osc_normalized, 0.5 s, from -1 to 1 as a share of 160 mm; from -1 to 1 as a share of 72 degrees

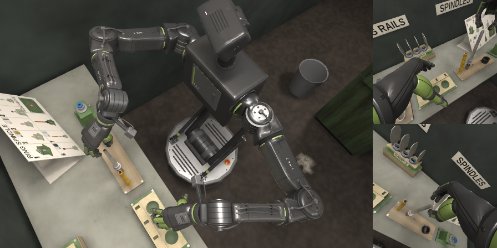R 536 -15 1133, 0 1 -100, 100 6 0, 27, tips 15 26 125, 24 68 126, 6 68 125, -10 41 66, -21 39 59. L 457 268 1090, -8 -43 -90, -98 18 0, 96, tips 15 12 123, 21 -106 124, 4 -106 125, -13 -107 122, -28 -104 102. Base. Camera 513 366 2005, -28 -30 -91, -80 60 5

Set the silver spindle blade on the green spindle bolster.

[-0.001, 0.010, -0.216, 0.000, 0.000, 0.000, 0.44, 0.000, 0.000, 0.000, 0.000, 0.000, 0.000, 0.000, 0.000, 0.000, 0.000, 0.000, 0.000, 0.000, 0.000, 0.000, 0.000, 0.000, 0.000, 0.000, 0.000, 0.000, -1.00, 0.000, 0.000, 0.000, 0.000, 0.000, 0.000, 0.000, 0.000, 0.000, 0.000, 0.000, 0.000, 0.000, 0.000, 0.000, 0.000, 0.000, 0.000]
